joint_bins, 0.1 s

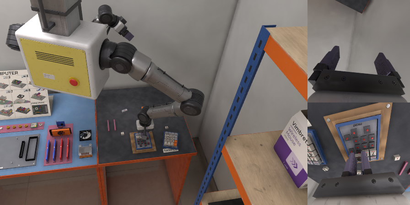R joints 9 62 -84 113 18 -52 52, 145 -321 54, 0 0 -100, -40 92 0, 15. L joints 45 -4 -45 115 30 -102 17, 456 -118 517, 42 -53 -74, 78 62 -1, 94. Torso joints 590. Base. Camera -838 -524 1298, 71 12 -70, 23 -97 7

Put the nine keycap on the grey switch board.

128 127 128 126 128 129 128 29 128 128 128 128 128 128 128 255 128 128 128 128
